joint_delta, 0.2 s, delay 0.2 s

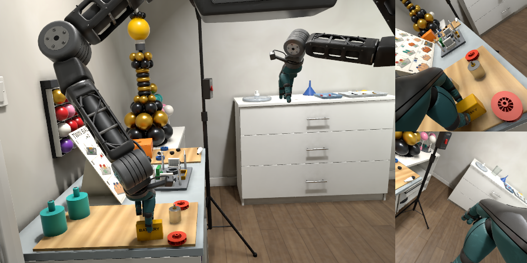R joints 5 43 -47 134 0 -83 61, 370 -139 324, 0 0 -100, 100 -1 0, 96, tips 15 -12 123, 21 106 124, 4 106 125, -13 107 122. L joints -25 53 -89 87 -69 -68 146, -71 316 51, -1 0 -100, -99 -13 1, 7, tips 15 -31 124, 15 -62 125, 7 -44 72, -10 -40 64. Torso joints 576. Base. Camera -834 117 476, 97 7 -22, 6 -100 -6

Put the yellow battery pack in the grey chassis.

R500499500500500500500500 L496512500519500494493493t502481494i503517494m500500495r500500495 B500500500
